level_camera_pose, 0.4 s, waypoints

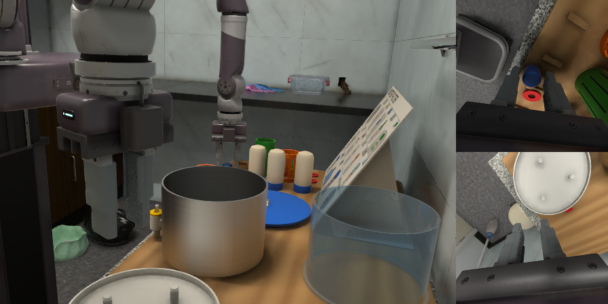R -99 171 362, 0 100 0, 65 0 76, 28. L 13 339 1083, 0 100 0, 100 0 -2, 39. Base. Camera 375, 1 27 96, 100 -4 0
R475543340500600500565500576028 L503585521500600500600500498039 B500500500

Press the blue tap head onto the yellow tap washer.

L503586521500600500600500498039
